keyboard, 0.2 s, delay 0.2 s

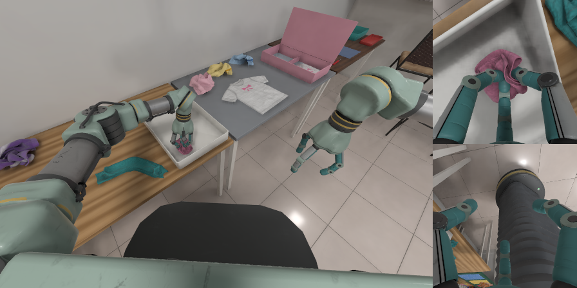R 275 426 262, -15 98 -10, 1 -10 -100, 89, tips 0 -53 147, 46 26 146, -46 26 147. L -161 598 467, -17 97 -15, -74 -23 -63, 4, tips 0 17 147, 5 -4 146, -5 -4 146. Base. Head 3 52. Camera 1425, 0 79 62, 100 0 0

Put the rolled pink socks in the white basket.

L> a4 f3 s3 k1 j1 x4
